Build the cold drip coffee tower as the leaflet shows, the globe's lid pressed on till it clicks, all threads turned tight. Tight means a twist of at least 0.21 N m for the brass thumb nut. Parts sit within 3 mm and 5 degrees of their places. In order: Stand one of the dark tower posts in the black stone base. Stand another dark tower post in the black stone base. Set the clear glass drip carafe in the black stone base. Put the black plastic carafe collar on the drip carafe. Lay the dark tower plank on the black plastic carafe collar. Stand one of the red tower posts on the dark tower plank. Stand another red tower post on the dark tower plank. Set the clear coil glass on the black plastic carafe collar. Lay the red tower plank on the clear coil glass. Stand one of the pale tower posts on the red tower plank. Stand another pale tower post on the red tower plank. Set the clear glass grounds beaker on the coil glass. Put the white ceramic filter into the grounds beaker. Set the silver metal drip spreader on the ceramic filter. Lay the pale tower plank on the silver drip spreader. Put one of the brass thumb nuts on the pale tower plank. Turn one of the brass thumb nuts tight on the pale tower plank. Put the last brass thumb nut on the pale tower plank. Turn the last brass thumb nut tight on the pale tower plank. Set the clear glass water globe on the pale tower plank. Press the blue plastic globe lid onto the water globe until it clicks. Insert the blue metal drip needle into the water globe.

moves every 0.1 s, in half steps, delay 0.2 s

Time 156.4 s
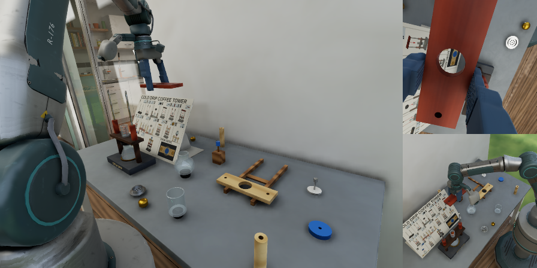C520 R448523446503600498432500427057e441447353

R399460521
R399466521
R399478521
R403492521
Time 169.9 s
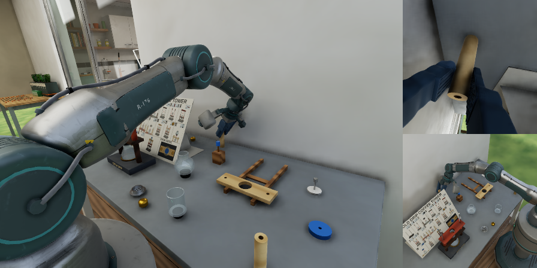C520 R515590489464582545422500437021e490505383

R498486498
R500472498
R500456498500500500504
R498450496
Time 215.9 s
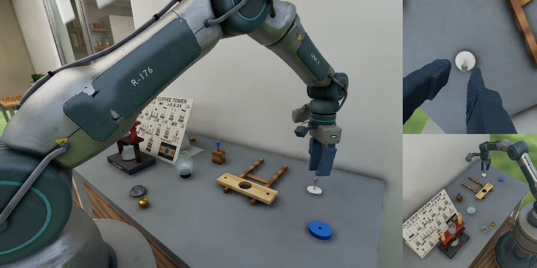C520 R583589389499600500502500600027e512479345

hold
hold
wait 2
R494496502
hold
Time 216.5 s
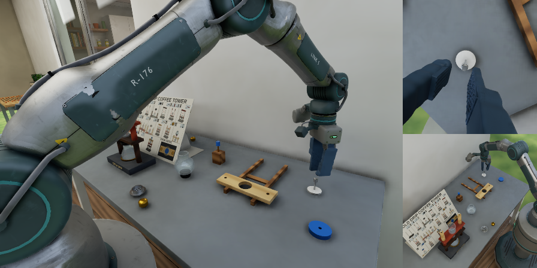C520 R583589389500600500502500600027e511479345

hold
hold
R494512498
R492528498
R494538496
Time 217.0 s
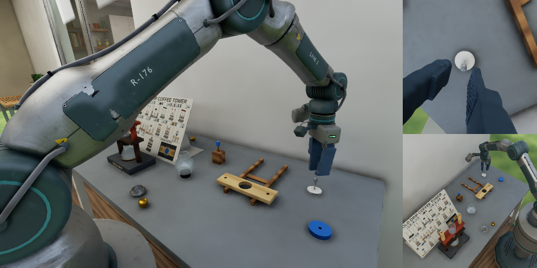C520 R583589390500600500502500600027e511479346

R498536498
R496530496
R496522496
hold
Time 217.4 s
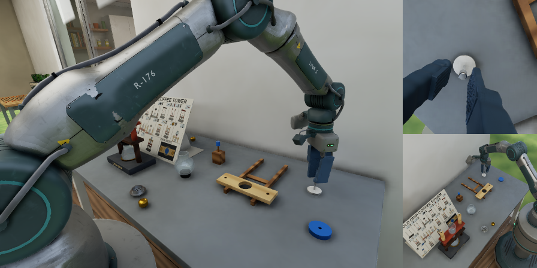C520 R582596389499600500502500600027e513482346

R498500498
hold
R498498500500500498481
hold
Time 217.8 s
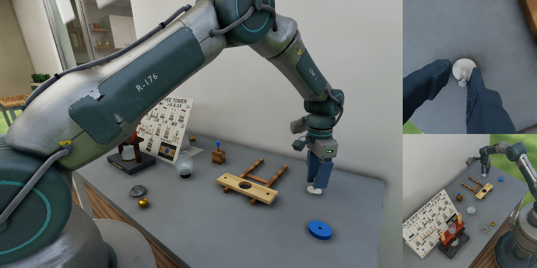C520 R582599389500600500502500600027e513483347

hold
hold
hold
hold
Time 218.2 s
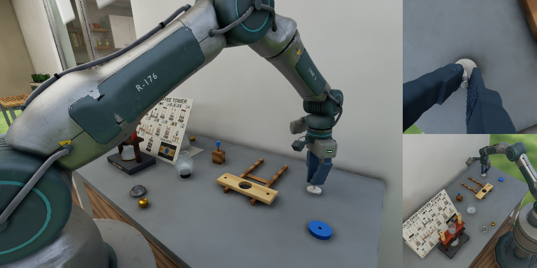C520 R582599389500600500502500600010e513483347

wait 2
R498490498
R498478498
R498464498
R498452500
R498452500
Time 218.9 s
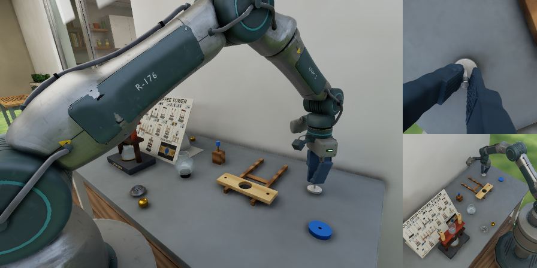C520 R582598389500600500502500600010e513482346

R498458500
R496474498
hold
hold
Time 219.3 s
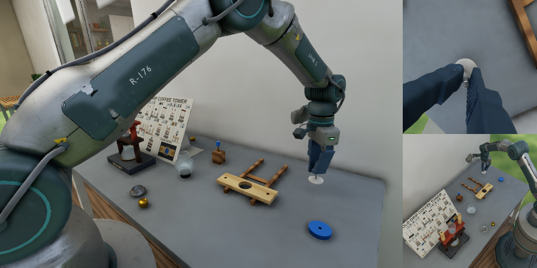C520 R582589389500600500502500600010e511478345

hold
R482490509
R465482520500502500500
R440472533
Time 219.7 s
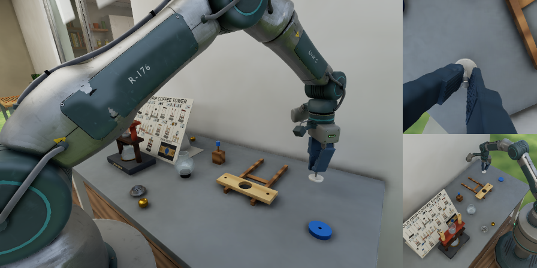C520 R582588389500600500502500600010e510477345

R424466542500502500500
R413460551500502500500
R409460553502504500500
R407460553
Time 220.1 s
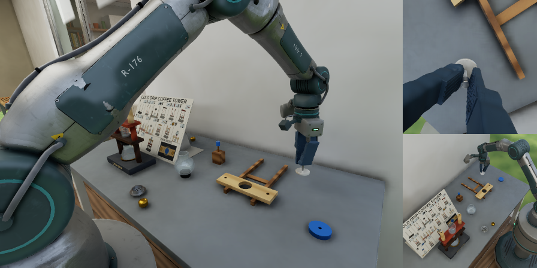C520 R572584395500600500503500600010e504471347

R407460553502502502500
R407460553500502502500
R407460553500504502500
R407460553
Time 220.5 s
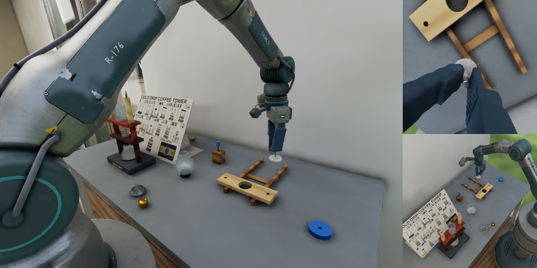C520 R553576406501600501505499600010e492463350

R407460553502502502500
R407460553502502500500
R409460553502504500500
R407460553
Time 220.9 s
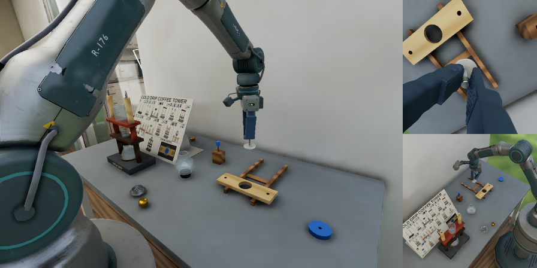C520 R534568418500600501507499600010e481457352

R409460553502502502500
R409460553502502502500
R409460553502504502500
R409460553
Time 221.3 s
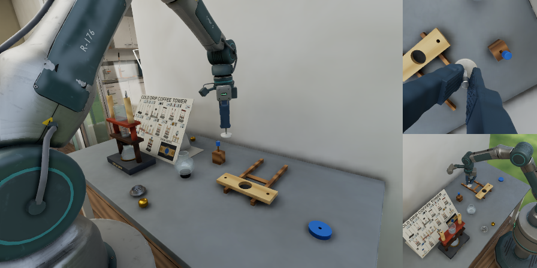C520 R515560429500600502509498600010e470453354

R409460553502502500500
R409460551502502500500
R409460553502504502500
R409460551
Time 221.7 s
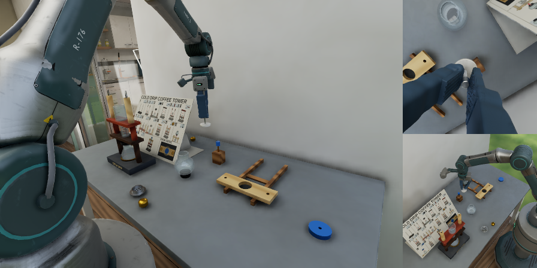C520 R496552440500600503511497599010e462452357

R408462549502502502500
R406460543502502500500
R404460539502504500500
R400460533
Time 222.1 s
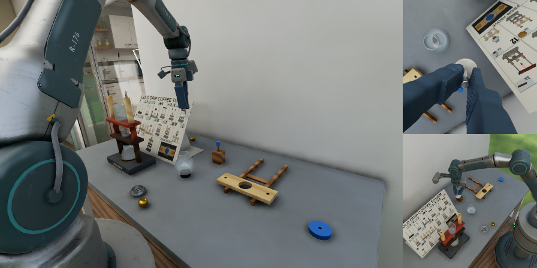C520 R477545451500600503513497599010e454453360

R399460527502502502500
R399460519502502502500
R399460513502502502500
R396460507502502502500
